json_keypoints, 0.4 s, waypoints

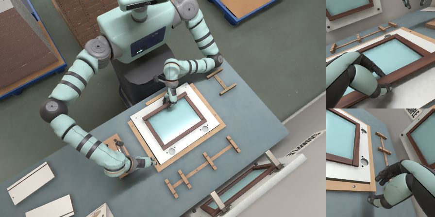R 568 -301 110, -7 5 -100, 58 82 0, 31, tips 13 18 104, 20 61 106, 5 61 106. L 377 -67 44, 0 -48 -88, -100 0 0, 9, tips 13 -23 104, 13 -51 105, 6 -37 52. Base. Camera 681 -288 1027, -29 19 -94, 55 83 0
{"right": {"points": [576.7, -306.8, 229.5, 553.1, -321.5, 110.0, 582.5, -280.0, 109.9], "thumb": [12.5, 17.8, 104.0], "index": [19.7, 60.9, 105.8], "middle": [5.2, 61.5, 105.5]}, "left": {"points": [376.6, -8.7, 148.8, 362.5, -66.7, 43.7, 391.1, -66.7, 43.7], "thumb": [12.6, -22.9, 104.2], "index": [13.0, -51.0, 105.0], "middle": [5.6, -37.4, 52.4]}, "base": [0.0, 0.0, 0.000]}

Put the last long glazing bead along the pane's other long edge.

{"right": {"points": [575.7, -306.4, 229.5, 553.3, -321.6, 109.9, 582.5, -280.0, 109.9], "thumb": [12.3, 17.5, 104.0], "index": [19.6, 60.8, 105.8], "middle": [5.2, 61.2, 104.7]}, "left": {"points": [377.2, -7.1, 138.8, 368.1, -66.3, 34.4, 388.0, -66.1, 34.4], "thumb": [14.3, -36.5, 100.3], "index": [15.2, -37.8, 100.0], "middle": [5.6, -37.5, 52.3]}, "base": [-0.1, -0.2, 0.000]}
